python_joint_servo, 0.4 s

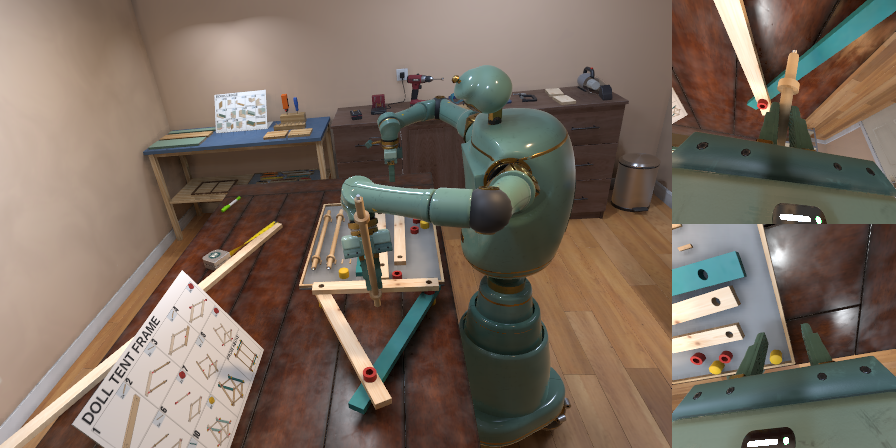R joints 104 74 -94 125 -123 112 14, 379 -329 123, 0 0 -100, 0 -100 0, 48. L joints 143 66 -133 104 -137 131 -101, 417 477 199, -12 38 -92, -99 -15 6, 14. Torso joints 340. Base. Camera 338 1314 825, 15 -87 -48, -99 -11 -12
right.servo_j([1.817, 1.295, -1.635, 2.185, -2.145, 1.950, 0.251])
right.gripper.move(0.048)
left.servo_j([2.487, 1.154, -2.319, 1.810, -2.394, 2.278, -1.755])
left.gripper.move(0.014)
torso.move(0.340)
base.move(0.000, 0.000, 0.000)

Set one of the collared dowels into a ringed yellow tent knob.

right.servo_j([1.816, 1.295, -1.636, 2.184, -2.146, 1.950, 0.251])
left.servo_j([2.509, 1.163, -2.515, 1.642, -2.671, 2.169, -1.847])
left.gripper.move(0.000)
